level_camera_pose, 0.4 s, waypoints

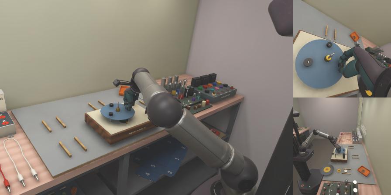R -37 512 997, 1 100 0, -31 0 95, 12, tips 13 33 123, 24 57 124, 6 63 124, -10 43 56, -22 42 51. Base. Camera 637, 4 41 91, 99 -11 0
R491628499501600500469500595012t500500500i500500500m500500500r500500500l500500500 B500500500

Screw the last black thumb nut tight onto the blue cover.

R491628499501600500469500595000t505525491i497491497m500486495l501500500
